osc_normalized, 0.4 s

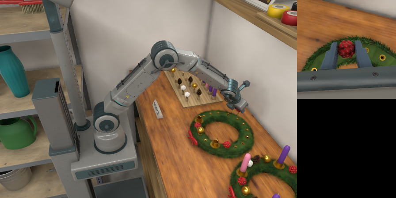R 738 -5 113, 53 20 -82, 35 -94 0, 30. Base. Camera 84 -814 909, 16 78 -61, 97 -22 -2

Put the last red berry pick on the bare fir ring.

[0.025, 0.004, -0.189, 0.000, 0.000, 0.000, 0.50, 0.000, 0.000, 0.000]
